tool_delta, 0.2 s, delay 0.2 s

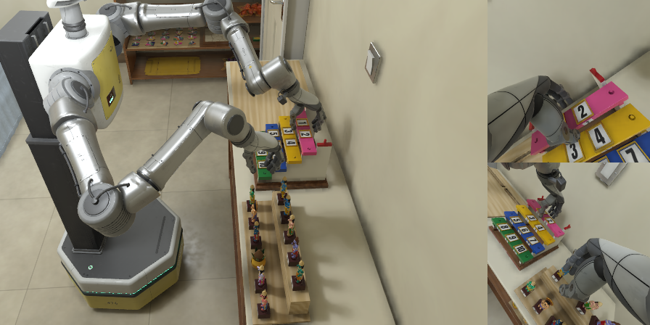R 57 810 850, 0 100 0, 91 0 41, 28, tips 15 29 134, 25 73 135, 7 73 135, -11 74 131. L 215 870 1105, -2 100 1, -100 -2 -8, 55, tips 13 -15 134, 26 -86 136, 7 -86 135, -11 -86 131. Base. Camera 1045, 1 68 73, 100 -1 0

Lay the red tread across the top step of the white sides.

R500500500t500500499i500500500m500501500r500500500 L436521446500500500499t499500500i499500500m500500500r500500500 B500500500
